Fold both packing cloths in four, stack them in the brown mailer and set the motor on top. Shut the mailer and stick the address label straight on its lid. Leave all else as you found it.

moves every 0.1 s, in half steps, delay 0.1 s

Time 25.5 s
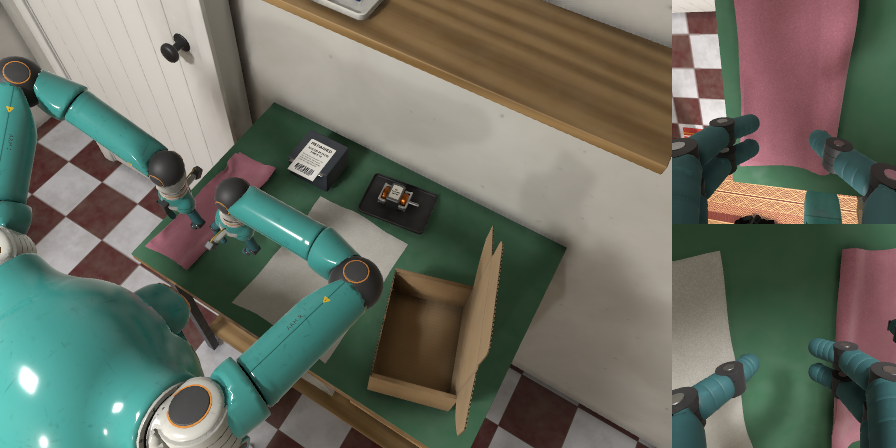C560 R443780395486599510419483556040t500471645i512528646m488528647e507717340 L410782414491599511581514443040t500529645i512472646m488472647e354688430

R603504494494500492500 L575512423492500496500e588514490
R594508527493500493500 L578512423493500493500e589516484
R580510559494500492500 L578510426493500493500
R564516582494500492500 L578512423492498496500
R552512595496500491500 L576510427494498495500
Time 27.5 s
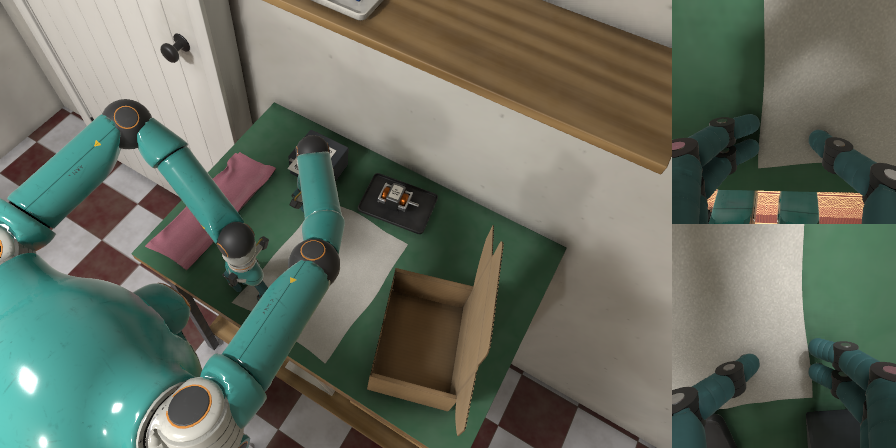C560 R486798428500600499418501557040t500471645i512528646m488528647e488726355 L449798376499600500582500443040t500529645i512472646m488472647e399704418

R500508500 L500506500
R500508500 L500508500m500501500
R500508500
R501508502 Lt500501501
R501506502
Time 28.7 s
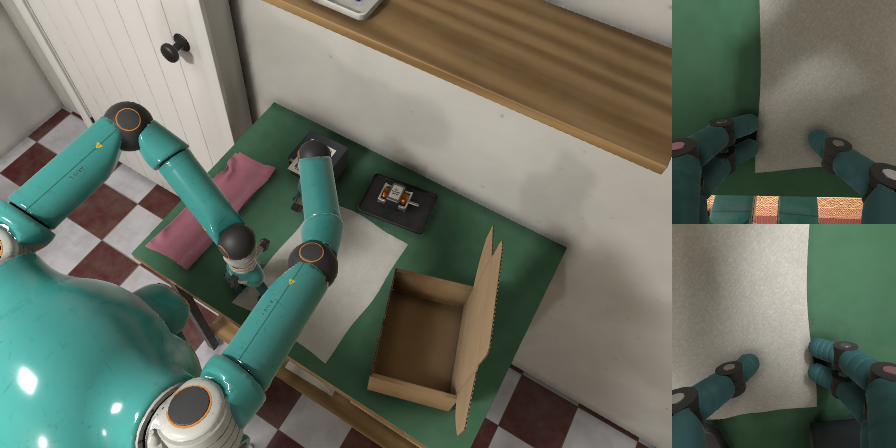C560 R486800428500600500417500557039t500471645i512528646m488527646e487727355 L449798376500600500582500443040t500529645i512472646m488472647e399704418

Lm500500501
Rm500502501 Lm500499501
hold
Lt500503501i500501501
hold
Lm500499500
Rt500505500i500495500m500496501 Lt500496500i500506500m500505500
R503508500 L500506500t500495500
Rt500505500i500495500 Lt500495500m500505500
R503508500499502498500t500505500i500495500m500495500 Lt500494500m500505500
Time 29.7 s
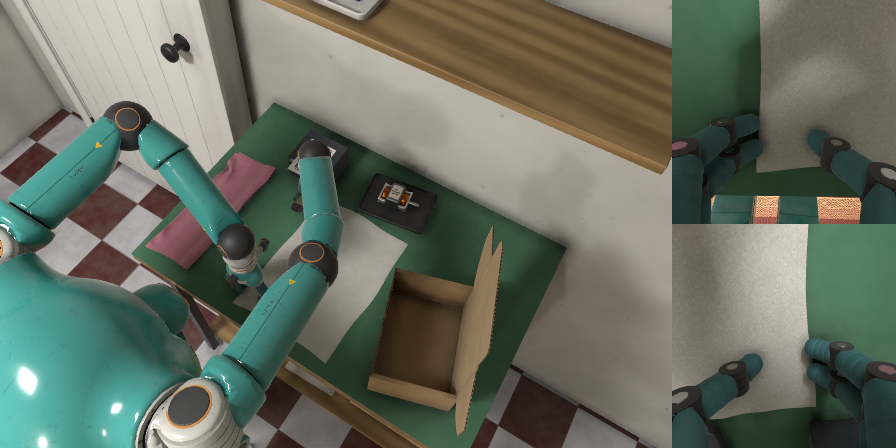C560 R485800428500600500417500556033t500474646i512524646m488526647e487727355 L449798376501600500582499443034t500527646i512474647m488477647e399704418

Rt500505500i500495500m500499500 Lt500499500i500506500m500505500
Rt500505500i500495500 Li500506500m500505500
R503508498t500506500i500495500 Li500506500m500505500
R502506499t500501500i500495500m500499500 Li500506500m500505500
Ri500494500 L498508501i500506500m500505500
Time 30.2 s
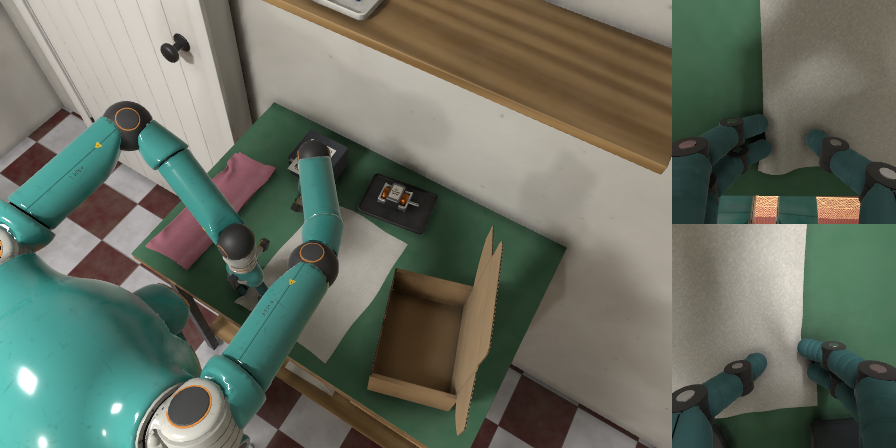C560 R486800428501600500418501557028t500478646i512519647m488527647e487727355 L449798376501600500582499443029t500527646i512479647m488483647e399704418

R500508500i500494500 Li500507500m500506500
Rt500501499i500493499 Li500507499m500506500
Rt500505499i500497499m500498500 L500506500i500507499m500506500
Rt500515495i500490496m500491498 Li500508499m500506500
Rt500523491i500483493m500483495 Lm500506499
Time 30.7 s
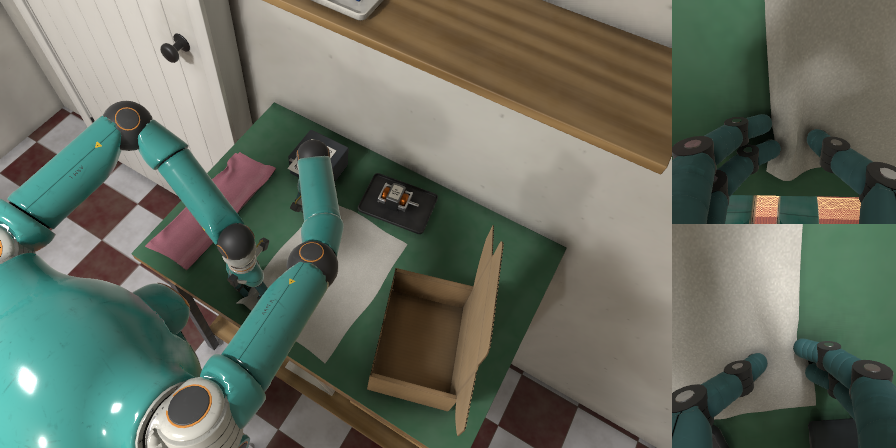C560 R485800428500600500418501557020t500481645i512515646m488523646e487727355 L449798376500600500582499443022t500527646i512486647m488491647e399704418

Rt500525488i500479491m500480493 L498506501i500506500m500506500
R503504500t500517491i500484493m500484494 Li500505500m500506500
R501504502t500513494i500486495m500489497 Li500505500m500506500
R500506500t500513494i500485494 L498508501i500506499
R500508500t500514493m500491497 Li500506500m500503499
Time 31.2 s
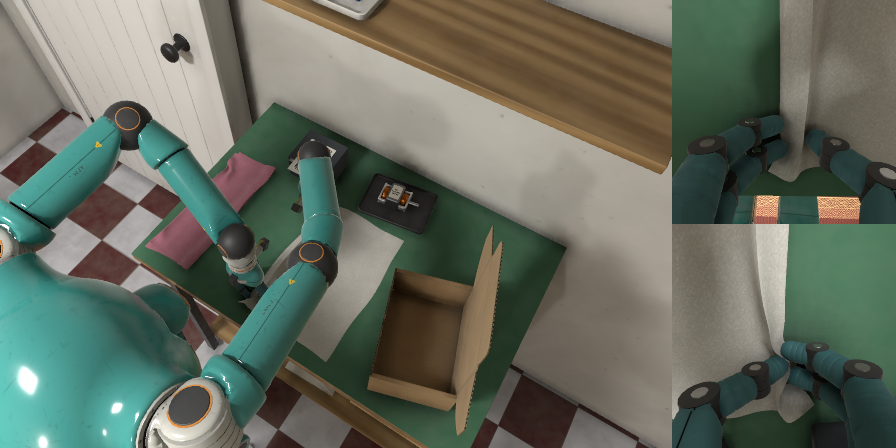C560 R486801428501600500418501557000t500494641i512505644m488509643e487727355 L449798376500600500582500443015t500527646i512493647m488497648e399704418

Rt500515492i500484493m500490496 Li500505500m500502499
R500510500t500516492 Li500505500
Lt500491497i500505497m500508496
Lt500480493i500512493m500515493
Ri500484492 L502506499t500473488i500519489m500520489
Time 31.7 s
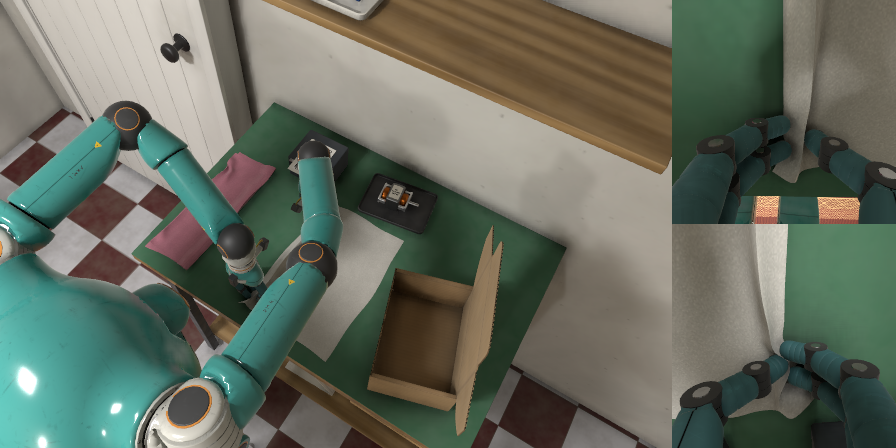C560 R486801428501600500418501557000t500494641i512505644m488509643e487727355 L449799376500600500582499443001t500520644i512500644m488503644e399704418

Rm500489496
Rt500516491 Lt500479491
Ri500483492
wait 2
Rt500517491
R503502498500500497500 L502498499
R508482494506500491500 L508478494498500497500
R516460489509500484500m500488495 L518458490495500493500
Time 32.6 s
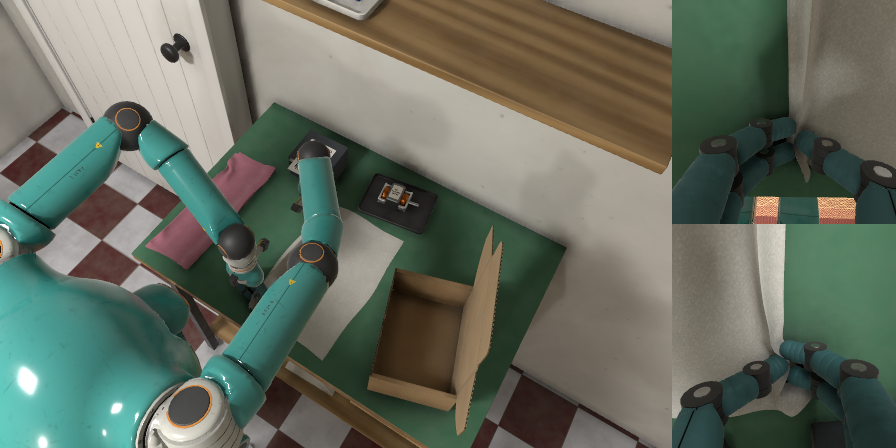C560 R486801428501600500418501557000t500495642i512505645m488509644e488727355 L449798376500600500582500443000t500518643i512502644m488503645e399704418

R522442482509500481500t500517490i500482491 L526448484493500490500
R527446476503498481500 L531450478491500487500
R540454470495498479500 L544456472489500484500
R551466465487500478500 L555466467486500480500
R557484460481502477500i500482491 L563482461483500475500
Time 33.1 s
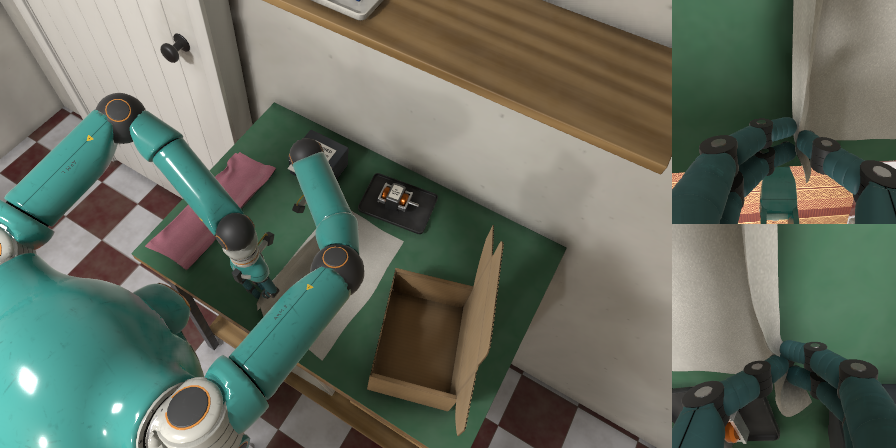C560 R495787422521598503419516556000t500495642i512505645m488509644e499716348 L459785370513599491581485444000t500518643i512502644m488503645e398699418

R559502459480502478500e502488499 L563502461483500475500
R556518461481502477500 L558518464483500475500
R548530467483500480500 L552530466486500476500e514540495
R538542474486500483500 L542540473488500479500
R531548478487500485500 L533546477489500484500
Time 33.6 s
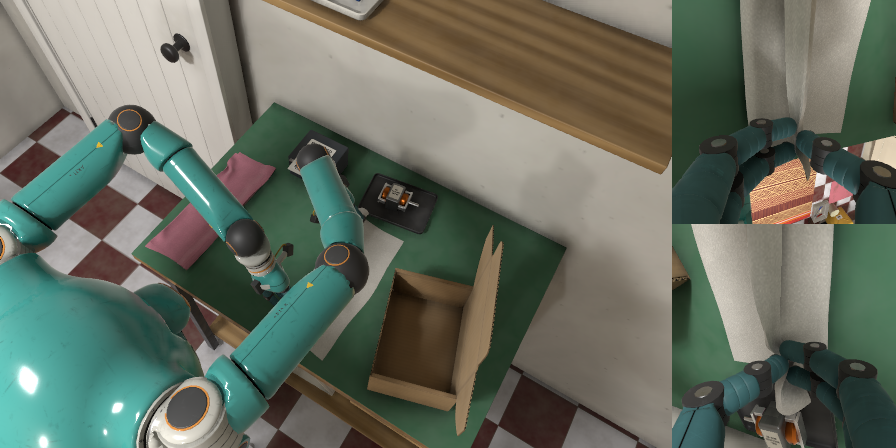C560 R508789412538592488424538553000t500495642i512505645m488509644e500716348 L473786361532592479576462447000t500518643i512502644m488504645e401707417

R525548483489500488500 L526546484491498487500
R518538487493502490500 L518538487493500490500
R510520493 L508520494
R500506497499500498500 L502506499499500498500
L500500500
